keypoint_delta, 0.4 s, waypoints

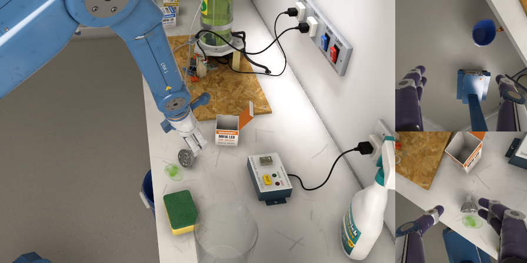R -28 674 691, 12 92 38, 62 23 -75, 64, tips 0 -41 145, 12 40 147, -12 40 147. L -414 555 1059, 0 100 0, 81 0 -59, 126, tips 0 75 145, 12 -74 147, -12 -74 147. Camera 764, 0 69 73, 100 0 0

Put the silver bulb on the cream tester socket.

R419539457587477517598438509t500500500i500501500m500500500 L500500500500500500500500500
